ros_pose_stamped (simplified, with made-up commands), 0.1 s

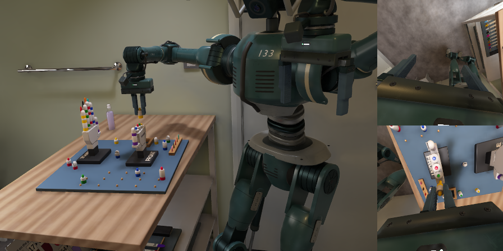R 324 -376 197, 0 0 -100, 71 -71 0, 16. L 352 386 373, 0 0 -100, 0 -100 0, 110. Base. Camera 891 771 552, -53 -78 -32, -81 58 -7
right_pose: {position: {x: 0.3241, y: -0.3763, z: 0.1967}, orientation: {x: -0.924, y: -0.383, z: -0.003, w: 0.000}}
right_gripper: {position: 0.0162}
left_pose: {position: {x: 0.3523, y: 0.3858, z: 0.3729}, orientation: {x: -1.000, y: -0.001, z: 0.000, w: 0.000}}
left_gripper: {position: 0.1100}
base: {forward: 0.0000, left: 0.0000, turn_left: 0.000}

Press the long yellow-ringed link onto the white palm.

right_pose: {position: {x: 0.3241, y: -0.3763, z: 0.1937}, orientation: {x: -0.924, y: -0.383, z: -0.003, w: 0.000}}
right_gripper: {position: 0.0003}
base: {forward: -0.0002, left: 0.0000, turn_left: 0.000}
